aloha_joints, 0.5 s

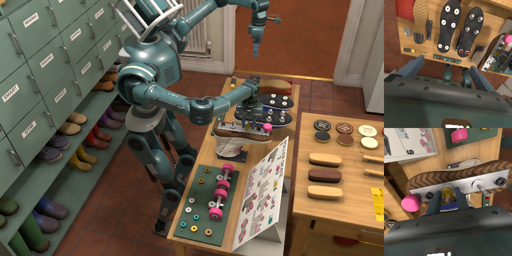R joints 91 22 -102 88 -89 79 156, 485 -69 202, 0 0 -100, -100 0 0, 32. L joints 122 43 -104 91 113 -98 47, 472 223 435, 0 0 -100, 0 -100 0, 110. Torso joints 462. Base. Camera 624 -1265 1257, -24 71 -66, 96 27 -7
[2.132, 0.746, -1.811, 1.581, 1.978, -1.717, 0.815, 1.00, 1.588, 0.391, -1.773, 1.536, -1.549, 1.375, 2.717, 0.29, 0.462, 0.000, 0.000, 0.000]

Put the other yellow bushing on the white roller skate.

[2.132, 0.746, -1.811, 1.582, 1.978, -1.717, 0.816, 1.00, 1.629, 0.401, -1.747, 1.551, -1.515, 1.418, 2.716, 0.29, 0.462, 0.000, 0.000, 0.000]
